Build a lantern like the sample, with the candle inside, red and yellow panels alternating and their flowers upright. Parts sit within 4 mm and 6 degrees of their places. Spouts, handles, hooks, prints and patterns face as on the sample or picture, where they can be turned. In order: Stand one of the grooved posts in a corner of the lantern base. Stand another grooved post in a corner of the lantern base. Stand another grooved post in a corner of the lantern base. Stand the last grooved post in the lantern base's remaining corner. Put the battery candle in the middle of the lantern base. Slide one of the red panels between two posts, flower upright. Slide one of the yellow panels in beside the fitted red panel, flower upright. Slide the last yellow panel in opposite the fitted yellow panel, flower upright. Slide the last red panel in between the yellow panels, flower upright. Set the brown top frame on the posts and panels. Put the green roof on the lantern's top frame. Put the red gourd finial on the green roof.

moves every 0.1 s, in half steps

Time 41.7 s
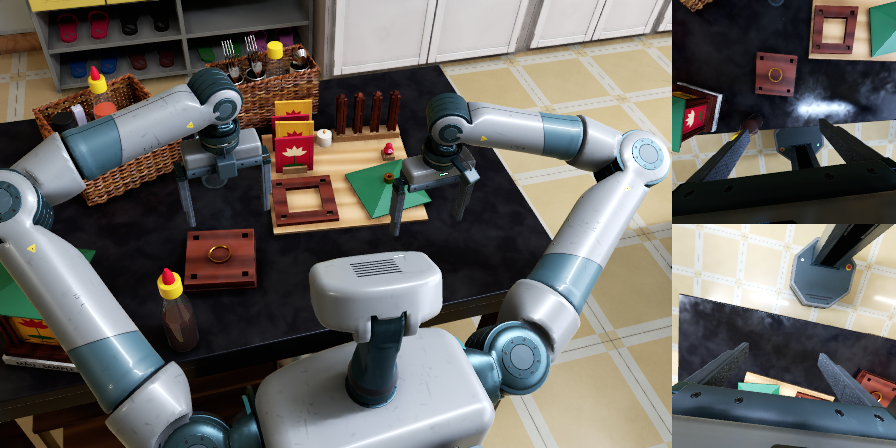C548 R558741466500600500406500467128e641689457 L461723453500600500594500534128e395669402

R498498496 L498498496
R498492496 L498494496
R499480498e496482502 L498480496e501484502
R499460498e496466502 L499460498e501466502
R500442496e496450502 L501442497e504452503
R500438496e496446502 L500438496e504448503
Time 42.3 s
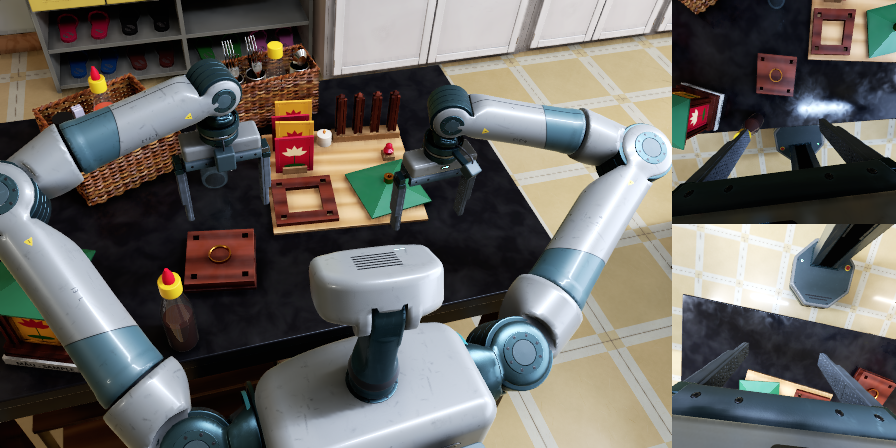C548 R558737466500600500406500467128e640684457 L461719453500600500594500534128e395665402

R500440496e496448502 L500440496e501450502
R499446498e497450504 L498446496e501452502
R499450498e497452504 L499450498e499454503
R499458498e497454504 L499460498e497456504
R498474496e497468504 Le497470504
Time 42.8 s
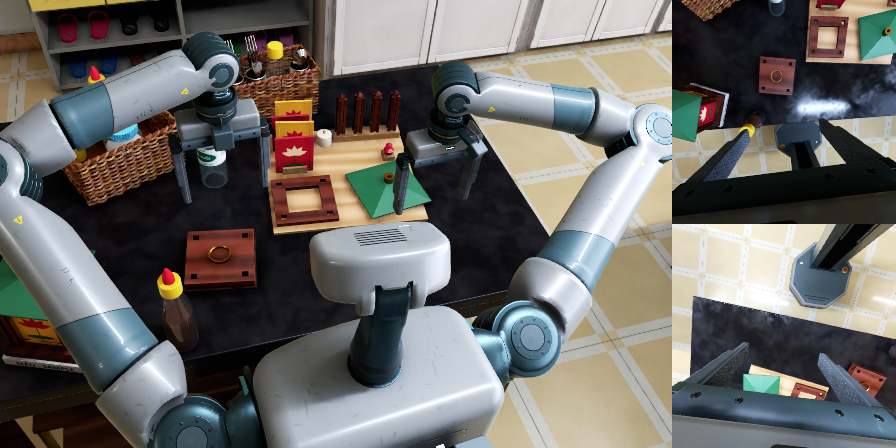C548 R558725466500600500406500467128e640673457 L462706453500600500594500533128e395654402

L498488496
hold
hold
hold
B500499503
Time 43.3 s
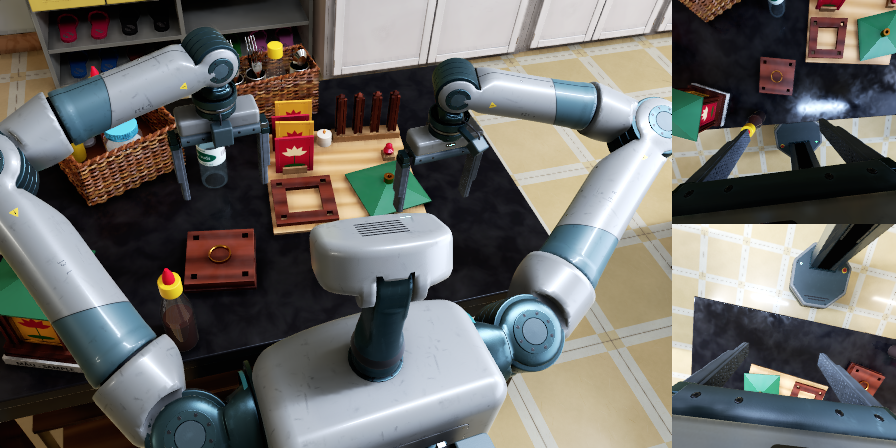C548 R558724466500600500406500467128e641671457 L461705453500600500594500534128e395652402

B500497509
B499494518
B499491527
B499487536
B499484545
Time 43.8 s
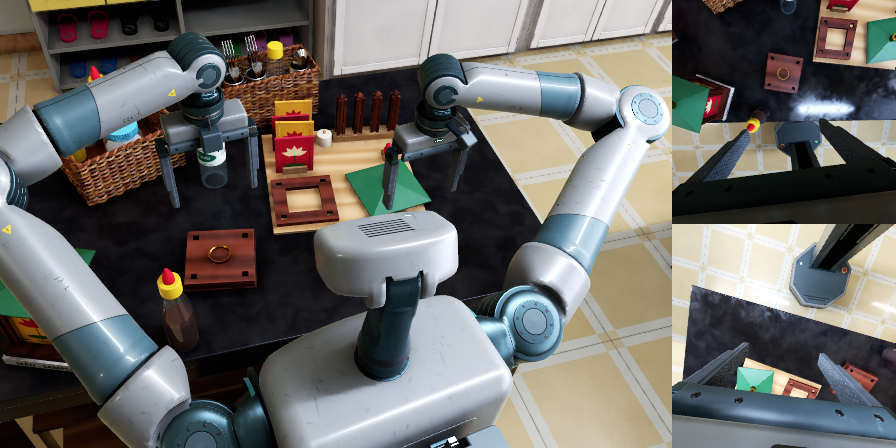C548 R551723469500600500409500459128e634671467 L456705448500600500591500541128e394652392

B499482552
B499480559
B499478565
B499477570
B499475574
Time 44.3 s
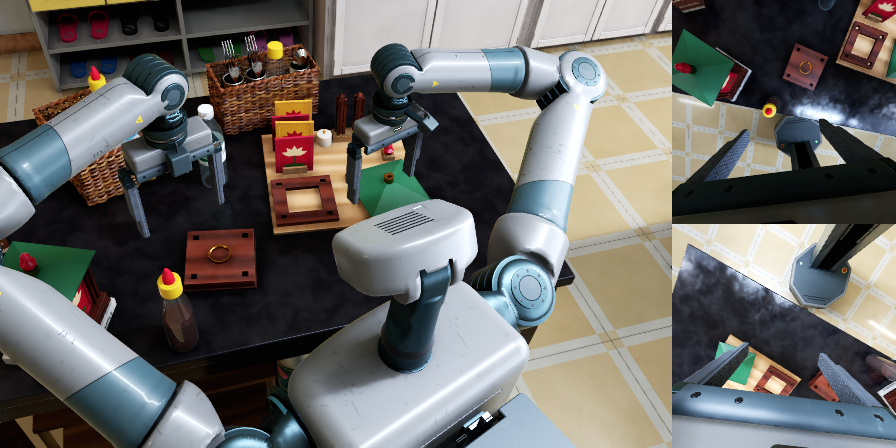C548 R534723475500600500419500442128e613671492 L445705435500600500581500559128e396652364

B499474577
B499473580
B500473581
B500472581
B499473579
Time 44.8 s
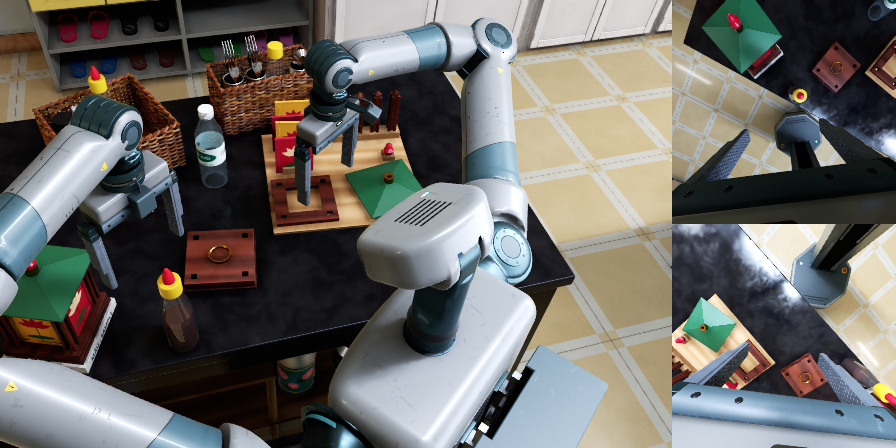C548 R507723476500600500440500420128e577671517 L434705412500600500560500580128e408652329

B499474577
B499475574
B499476570
B499478565
B499480559
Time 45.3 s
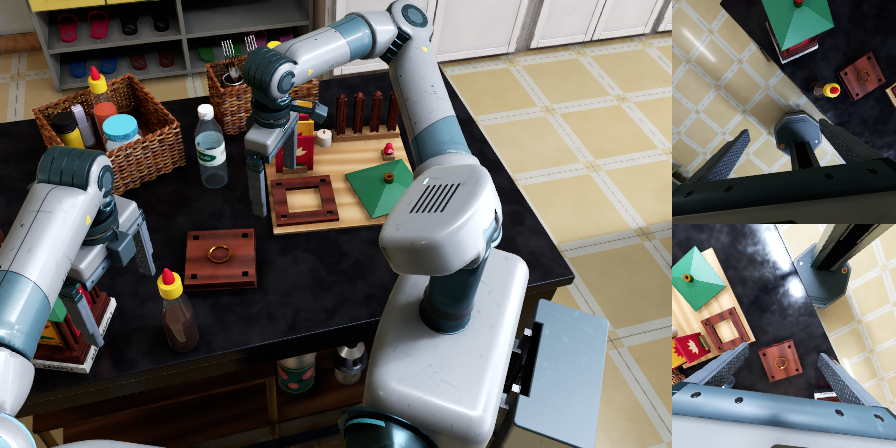C548 R480723469500600500467500406128e539671528 L430705386500600500533500594128e428652302

B499483552
B499485544
B499488536
B499491528
B500494519
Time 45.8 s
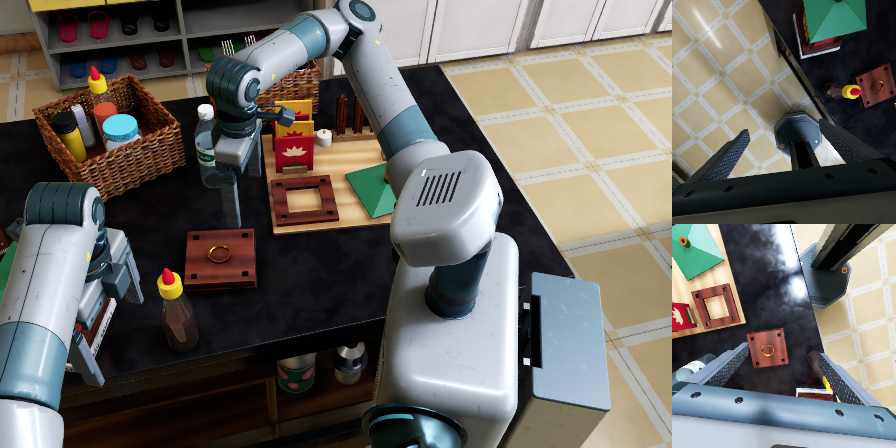C548 R468723463500600500481500402128e516671530 L431705373500600500519500598128e443652289

B500497510
hold
hold
hold
R510500515500510500500
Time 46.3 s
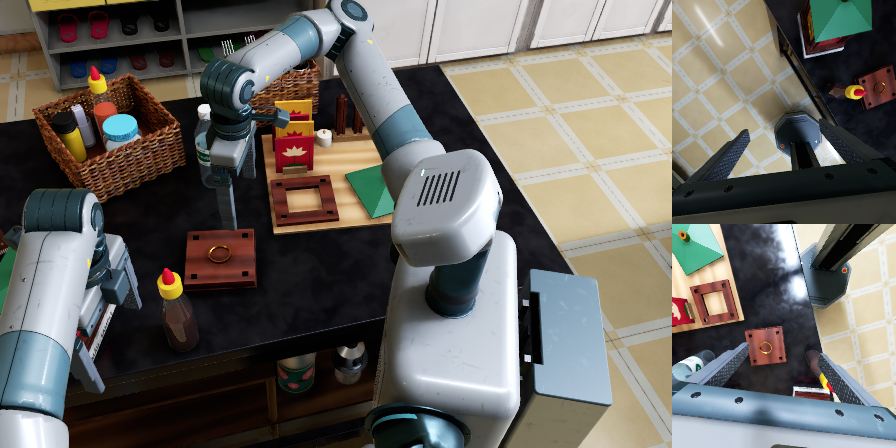C548 R466723462500600500484500401128e514671530 L431705371500600500516500599128e444652288

R517504536500522500492
R527508560500536500500
R531512574500544500496
R535512581500548500500
R535512583500548500495
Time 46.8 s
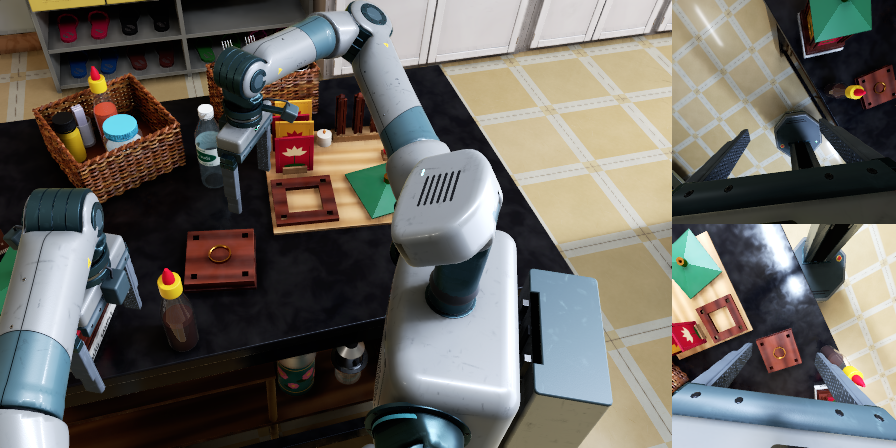C548 R470725472500600499464499407116e525677536 L431705371500600500516500599128e444652288

R535512583502550499500e579532526
R535512583502550499496
R534512584503550501500
R535512583502548499495
R535512583502548499500
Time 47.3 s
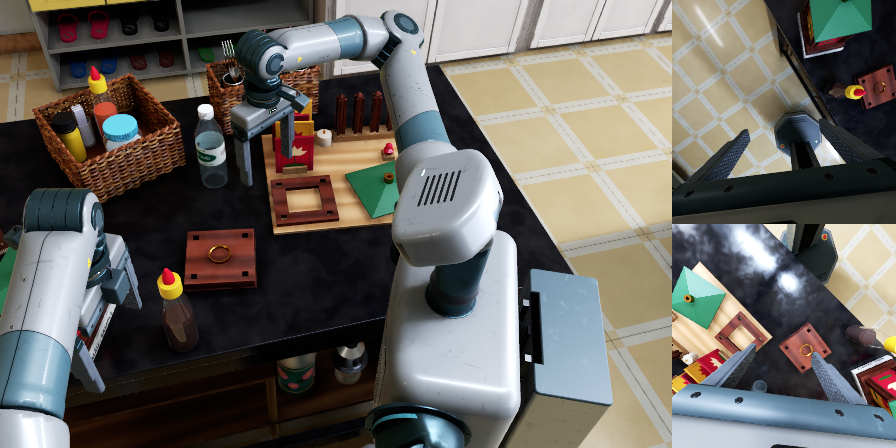C548 R477728491500600499431500428102e542685541 L431705371500600500516500599128e444652288

R535512583502550499496
R535512583501550502500
R534512584503550501495
R535512583502548499500
R535512583502550499496
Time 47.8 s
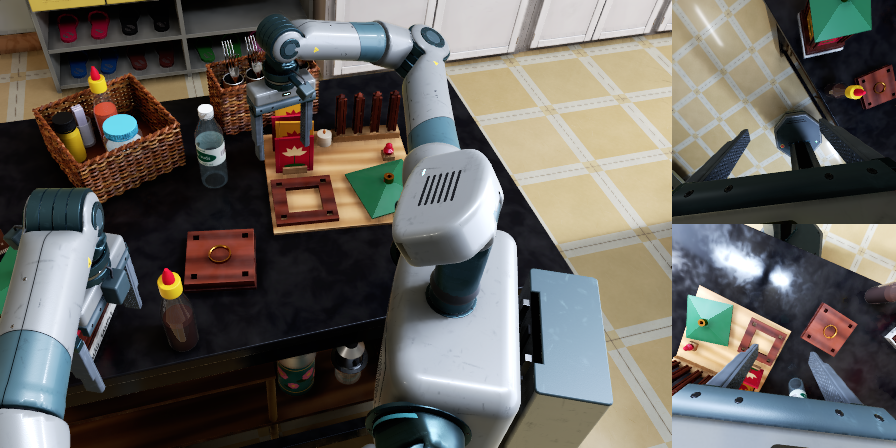C548 R484731509500600500410500456093e557693543 L431705371500600500516500599128e444652288

R535512583500550500500
R535512583502550499495
R535512583502548499500
R535512583502548499495
R534512584503550501500
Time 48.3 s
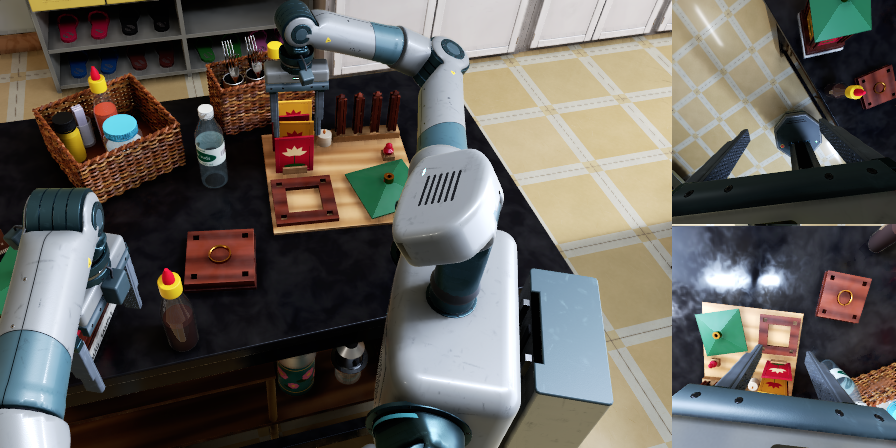C548 R491734527500600499400500491079e568699542 L431705371500600500516500599128e444652288

R534512584503550501496
R535512583503550501500
R535512583502550499495e529522495 Le497502504
R535512583500550500500
R534512584500548500496
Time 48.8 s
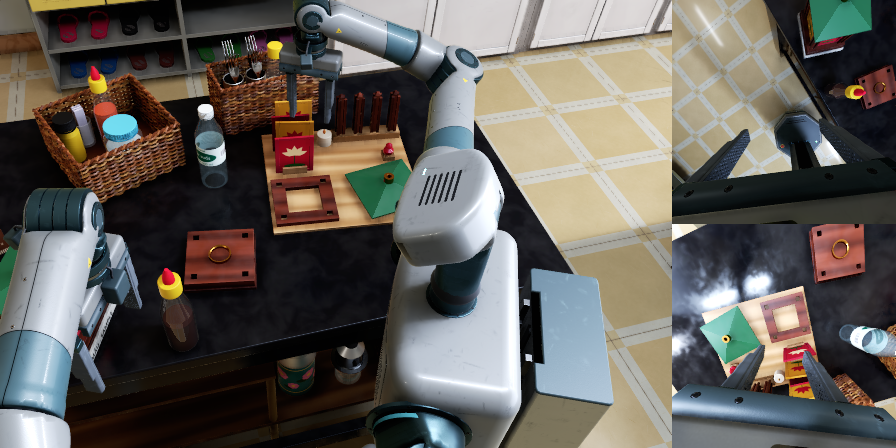C548 R498737545500600499404500527070e576703541 L431705371500600500516500599128e444652288

R535512583502548499500
R535512583503548501495
R535510583503550501500
R535512583503550501496
R535512583502550499500
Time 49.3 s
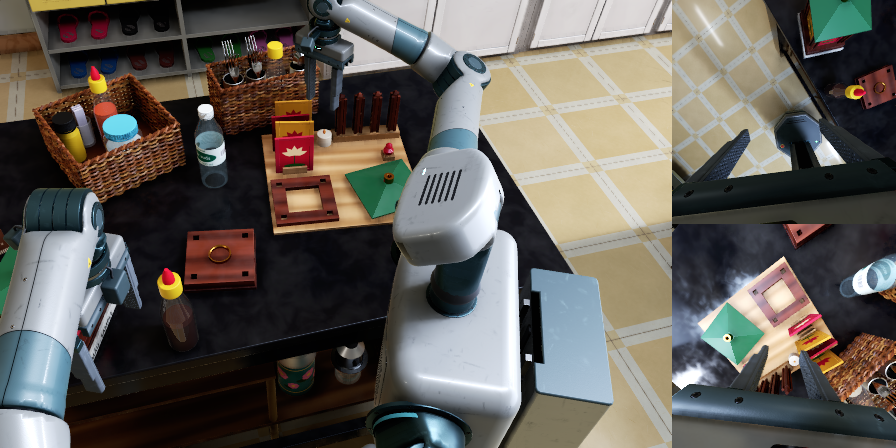C548 R504740563500600499419500559057e580706540 L431705371500600500516500599128e444652288

R535512585502550499495e502502499
R536514589502548499500e496504500
R538516593502548499492
R538520588502548499500
R535524581503548501500
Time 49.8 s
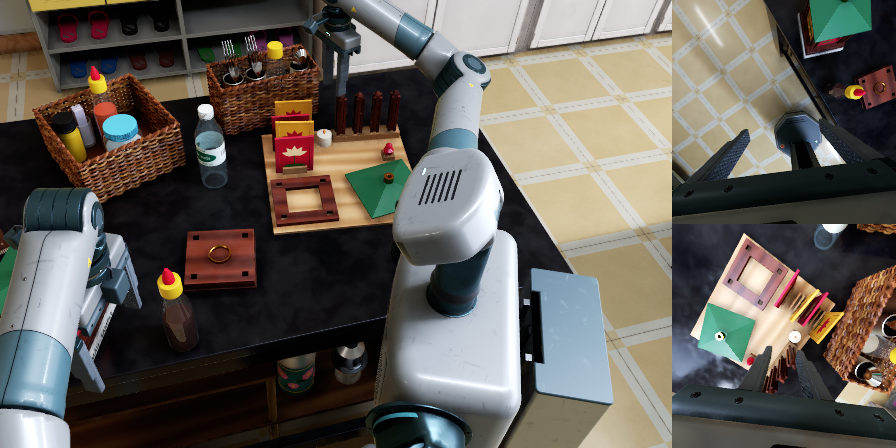C548 R512744582500600499444501583044e580706540 L431705371500600500516500599128e444652288

R528530568503546501500
R524534555503540501500
R517534536502528499500
R510532522
R506522508
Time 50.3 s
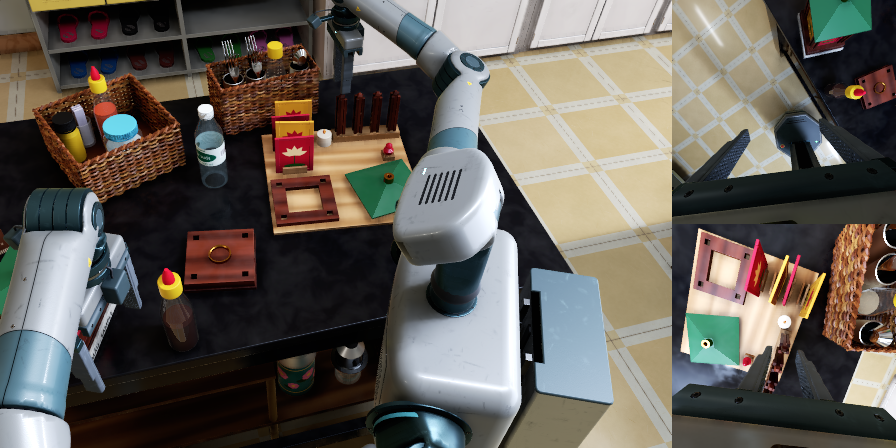C548 R516751593500600499467501594044e579705540 L431705371500600500516500599128e444652288

hold
hold
hold
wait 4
R501496497
R502494495
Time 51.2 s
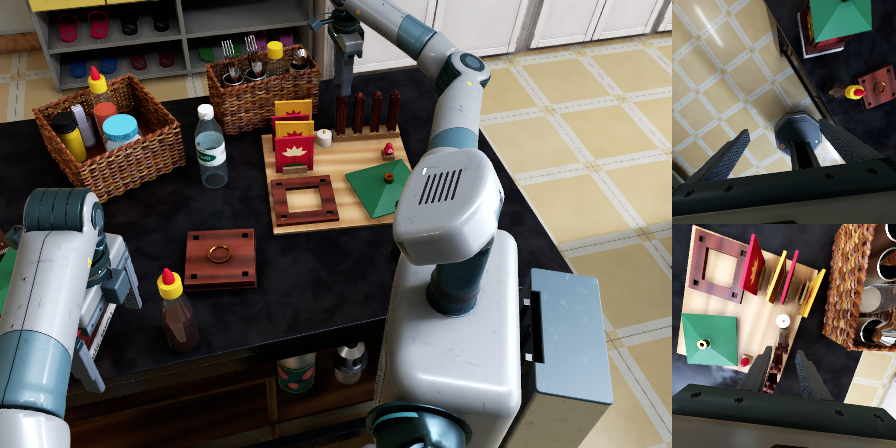C548 R516753594500600500468500595044e580706540 L431705371500600500516500599128e444652288

hold
R502494495
hold
hold
hold
R503510496
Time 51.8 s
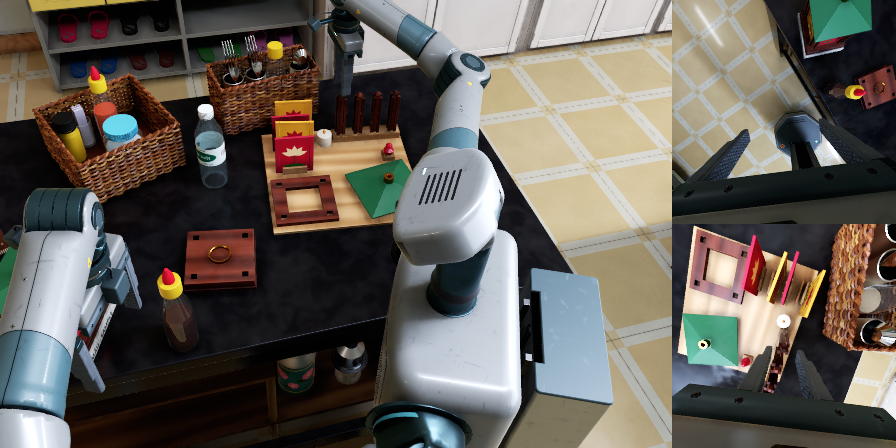C548 R516753593500600500468500595044e580706540 L431705371500600500516500599128e444652288

R503526496
R505548496e507514497
R505560496
R503568496
R503568496
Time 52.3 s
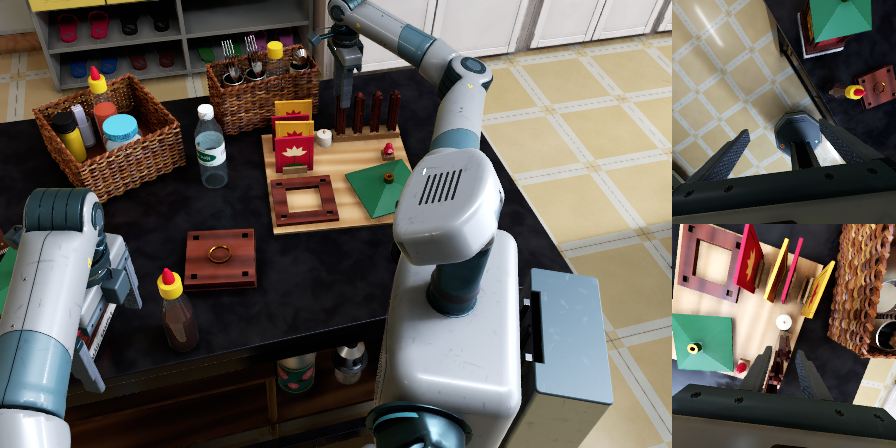C548 R516764593500600500468500595044e581708539 L431705371500600500516500599128e444652288

R503558496
R503542496
R503524496
hold
hold
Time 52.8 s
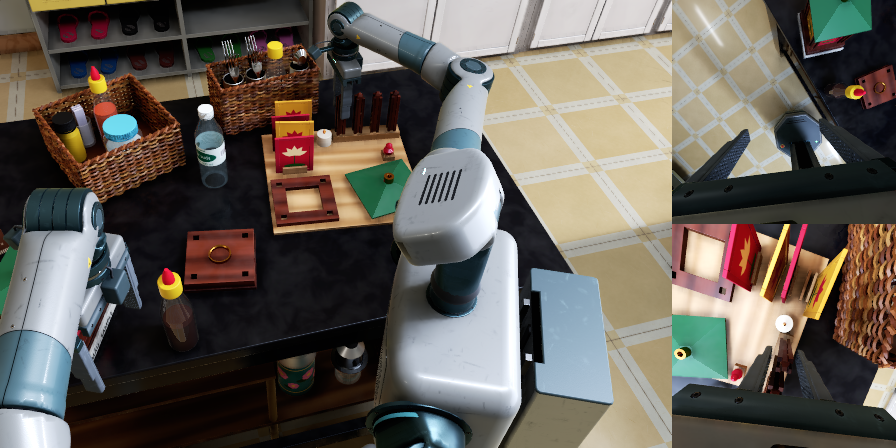C548 R517771593500600500468500595044e583708539 L431705371500600500516500599128e444652288

R502498499501500502460
R502498499501500502460
R501498497500500500471
hold
hold
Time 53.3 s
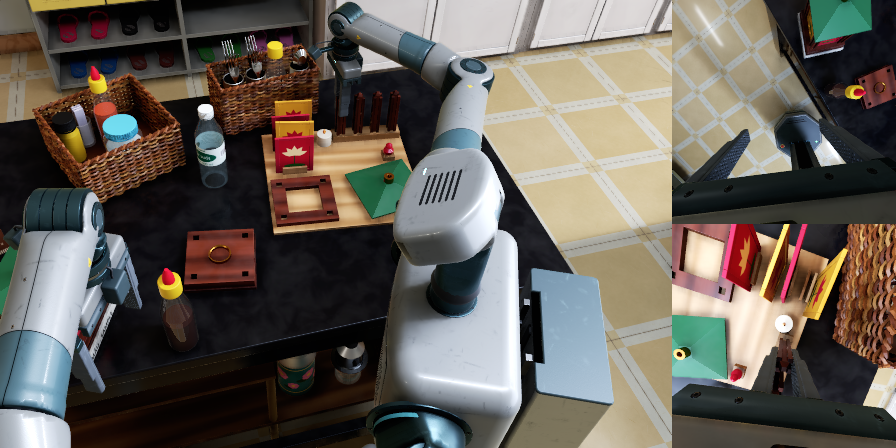C548 R517771593500600500468500595023e583708539 L431705371500600500516500599128e444652288

hold
R503478496
R503454496
R499418494
R493392486
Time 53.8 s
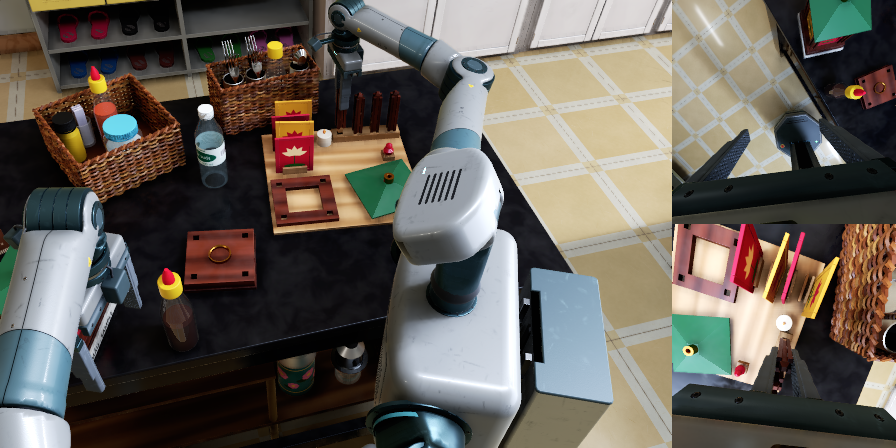C548 R517766593500600500468500595023e583708539 L431705371500600500516500599128e444652288

R482380467502502499500e476492505
R470380448
R457392425500504500500
R448408410500506500500
R440424398500506500500
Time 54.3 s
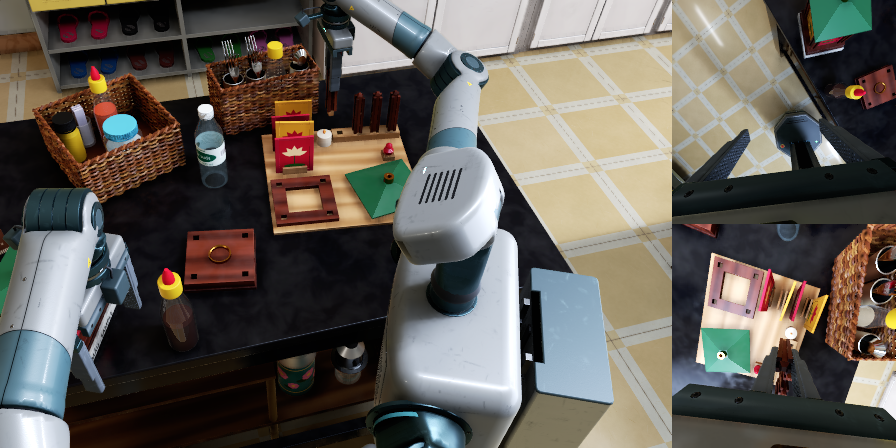C548 R508741580500600501470499595023e578705540 L431705371500600500516500599128e444652288

R434438390499508498500
R430454383497508499500
R427466380
R428480377498506501500
R425488376498506501500
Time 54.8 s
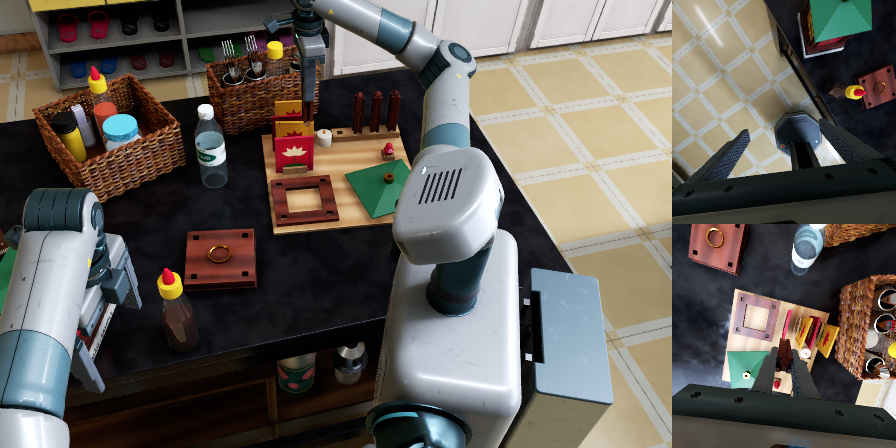C548 R493733557500600501475499597023e571700542 L431705371500600500516500599128e444652288

R426496374498506501500
R424502375496506502500
R424510375
R425516376498506501500
R425520376498506501500
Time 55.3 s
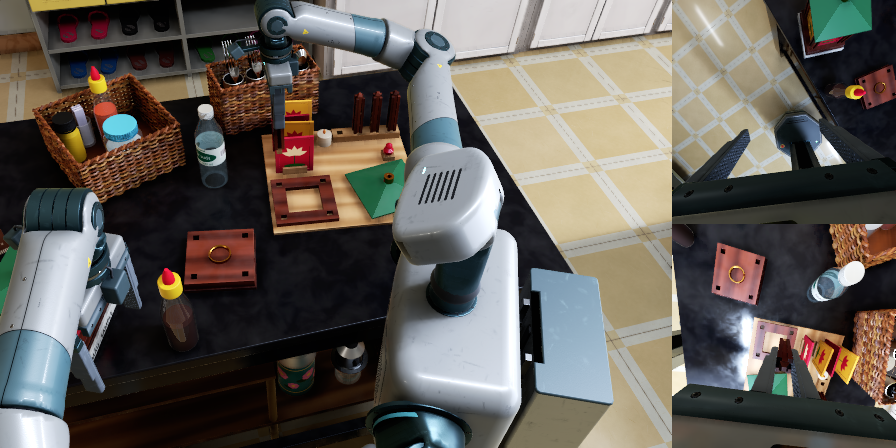C548 R478735532500600501479499598023e559695543 L431705371500600500516500599128e444652288

R425522376498506501500e416464496
R425522376498506501500
R426522378498506501500
R428522377498506501500
R428524377498506501500
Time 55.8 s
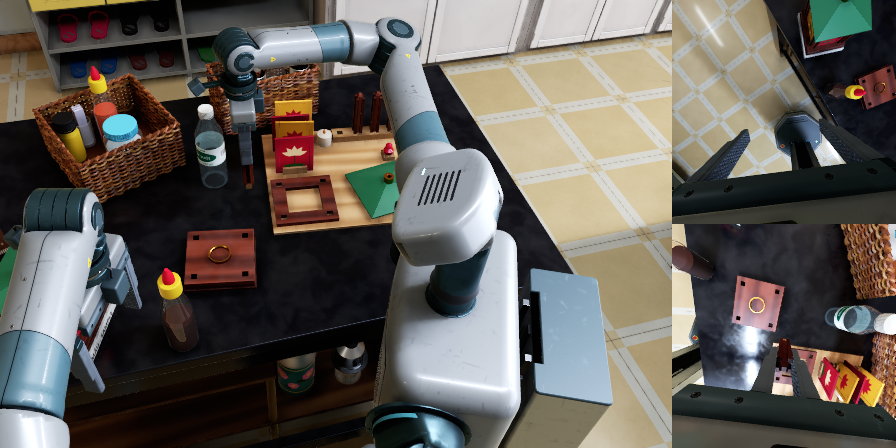C548 R462740507500600501483499599023e540688541 L431705371500600500516500599128e444652288

R428524377
R426522378498504501500e383470465
R426522378498506501500e380472458
R426522378e379474452
R430526383499506503500e384482447
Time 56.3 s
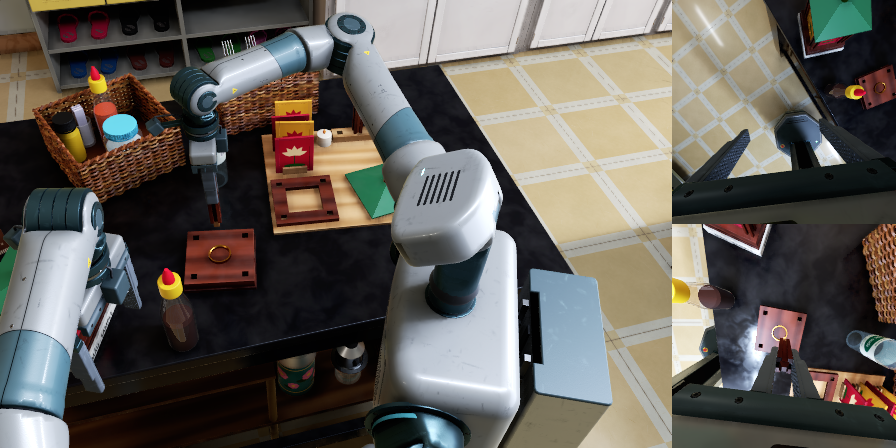C548 R447745485501600501486500599023e516682534 L431705371500600500516500599128e444652288

R433532388
R445540404499504503500
R457544425498504501500
R472542451
R484536472
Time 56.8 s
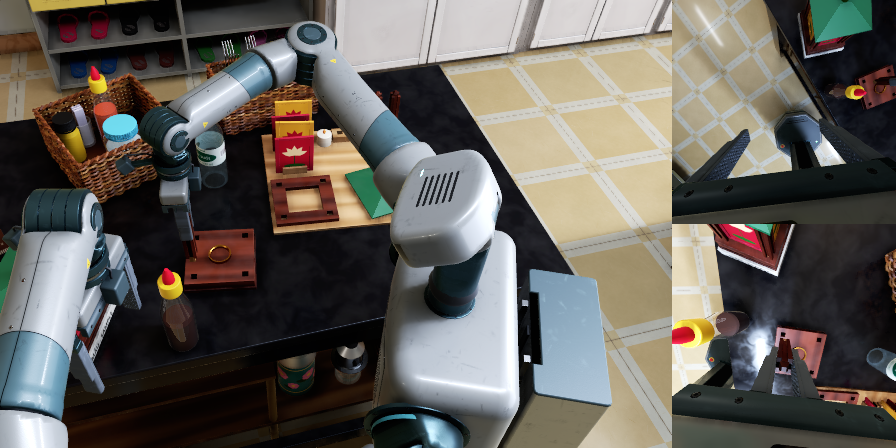C548 R436754466500600500489500599023e498682525 L431705371500600500516500599128e444652288

R496522487
hold
R503502496
hold
hold
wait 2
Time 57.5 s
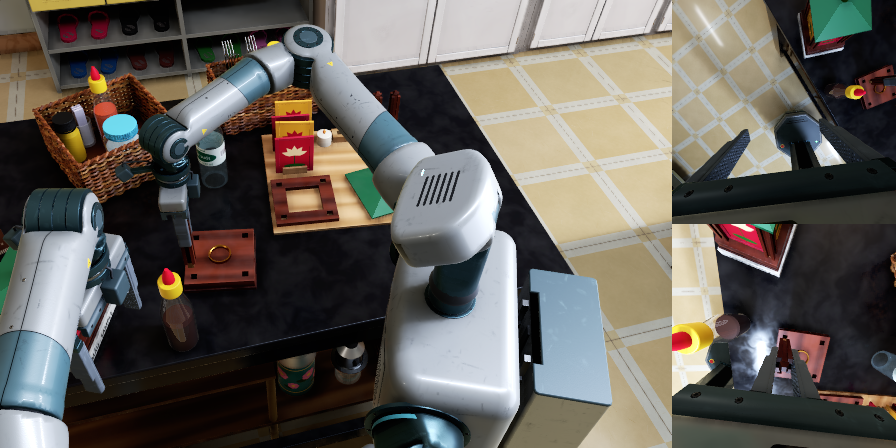C548 R435756465500600500489500599023e496683524 L431705371500600500516500599128e444652288

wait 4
R502498499
hold
hold
R503516501
R501536502502502499500
R500548500
R502550499
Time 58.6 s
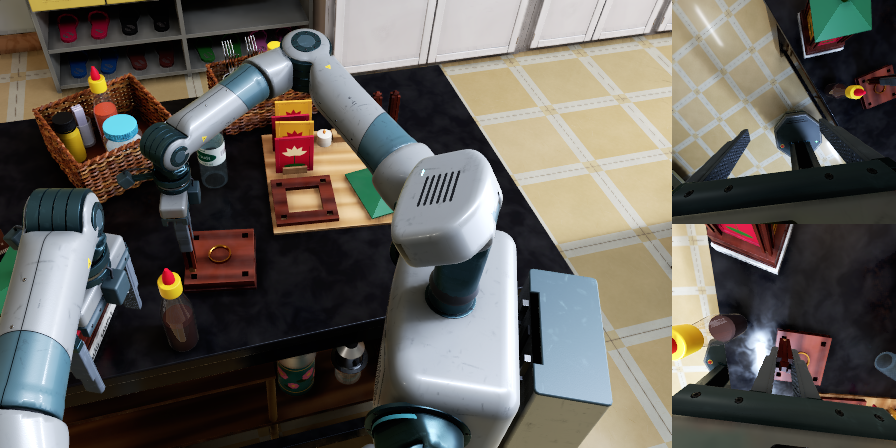C548 R435762465501600500490500600023e496686524 L431705371500600500516500599128e444652288

R501540497501500502500
R504534498
R501532497e491512495
R502536499e491512495
R502540499
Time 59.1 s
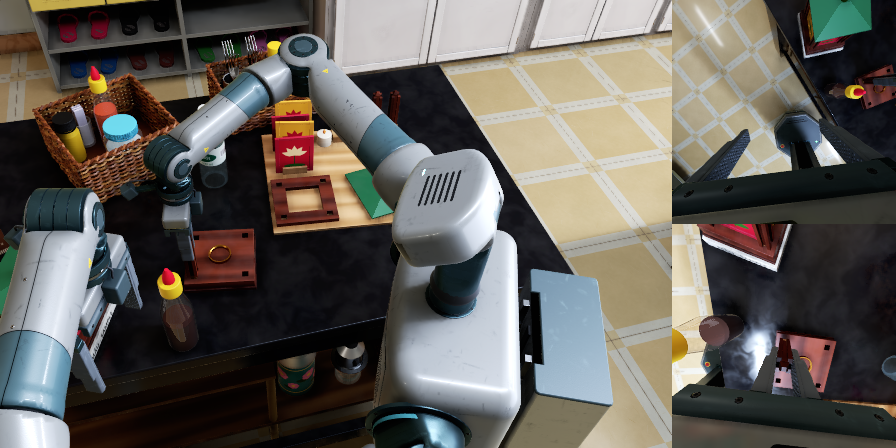C548 R435768465500600501490499600023e495688524 L432705371500600500516500599128e444652288

R502546499
R502540499
hold
hold
hold
hold
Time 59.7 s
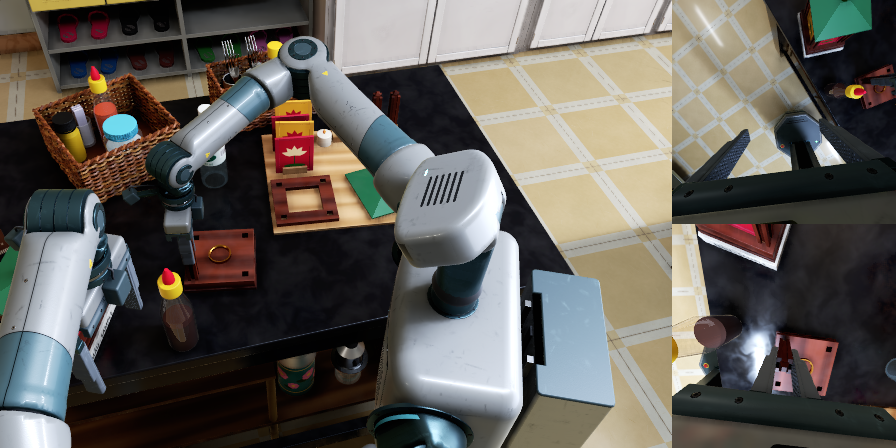C548 R435771465499600501490499600023e495690524 L432705371500600500516500599128e444652288

R502514499
R502504499
R502500499
R504498498499500498517
R504498498
hold
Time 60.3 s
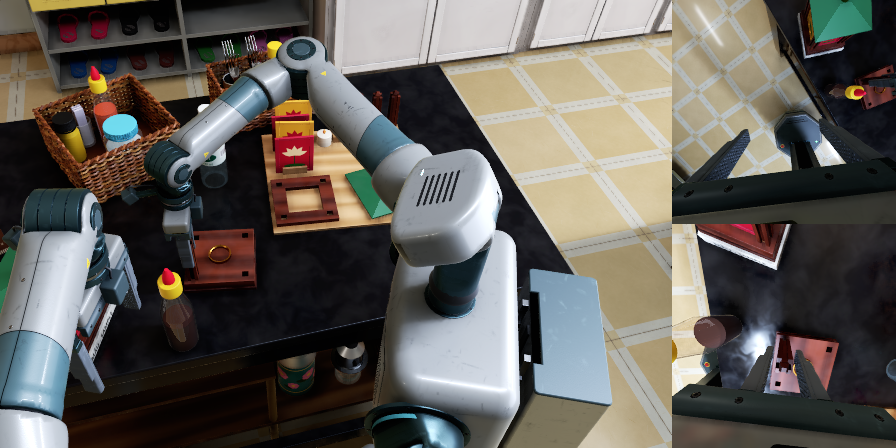C548 R435771465500600500490500600040e495690524 L431705371500600500516500599128e444652288

hold
hold
hold
hold
R502478499
